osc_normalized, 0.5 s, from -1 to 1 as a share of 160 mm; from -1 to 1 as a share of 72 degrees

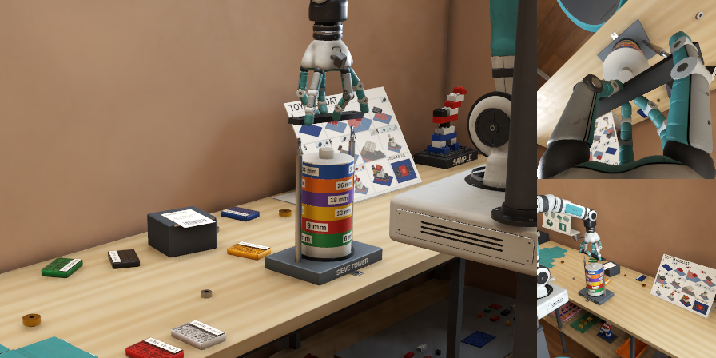R 472 -7 329, 0 0 -100, 100 -2 0, 26, tips 0 -23 147, 89 -29 145, 12 16 146, -12 16 145, -89 -29 145. Base. Camera -638 1409 646, 65 -72 -25, -74 -67 0

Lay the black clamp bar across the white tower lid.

[0.008, 0.000, -0.150, -0.001, 0.001, 0.007, 0.85, 0.000, 0.000, 0.000, 0.000, 0.000, 0.000, 0.000, 0.000, 0.000, 0.000, 0.000, 0.000, 0.000, 0.000, 0.000, 0.000, 0.000, 0.000]
